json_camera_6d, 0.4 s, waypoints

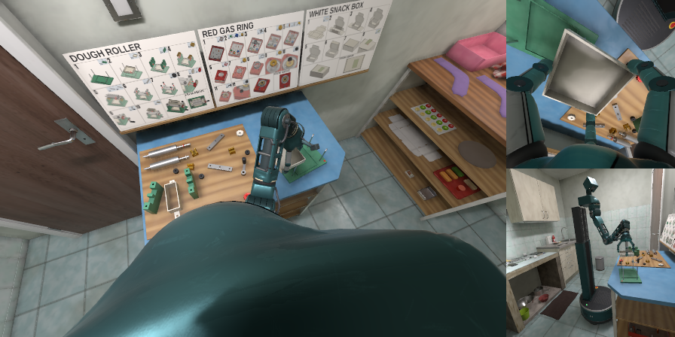R 123 -53 729, 0 48 88, -88 41 -23, 123, tips 0 -70 154, 60 35 153, -60 35 153. Base. Camera 781, 0 -47 -88
{"arm": {"position": [0.123, -0.053, 0.729], "rotation": [0.471, 0.775, -0.422, -0.882, 0.414, -0.226], "gripper": 0.123, "thumb": [0.000, -0.070, 0.154], "index": [0.060, 0.035, 0.153], "middle": [-0.060, 0.035, 0.153]}, "base": [0.000, 0.000, 0.000]}

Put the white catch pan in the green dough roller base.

{"arm": {"position": [0.172, -0.081, 0.744], "rotation": [0.481, 0.770, -0.420, -0.877, 0.426, -0.223], "gripper": 0.108, "thumb": [0.000, -0.059, 0.155], "index": [0.036, 0.020, 0.154], "middle": [-0.035, 0.020, 0.154]}, "base": [0.000, 0.000, 0.000]}
